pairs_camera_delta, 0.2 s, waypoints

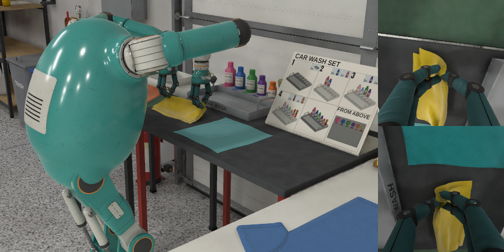R 49 -86 2026, 0 94 33, -74 22 -63, 0, tips 0 -8 144, 12 7 145, -12 7 145. L -88 -137 2169, 0 94 33, 74 -23 63, 0, tips 0 9 144, 12 -9 145, -12 -6 145. Base. Camera 1468, -1 -94 -34

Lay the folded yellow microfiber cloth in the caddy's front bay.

R: position x=+0 y=-1 z=+0 thumb thumb_x=+0 thumb_y=+4 thumb_z=-1 index index_x=+0 index_y=-4 index_z=-1 middle middle_x=+0 middle_y=-4 middle_z=-1 | L: position x=+0 y=-1 z=+0 thumb thumb_x=+0 thumb_y=-5 thumb_z=-2 index index_x=+0 index_y=+4 index_z=-1 middle middle_x=+0 middle_y=+4 middle_z=-2 | base forward=+0 left=+0 turn_left=+0.0
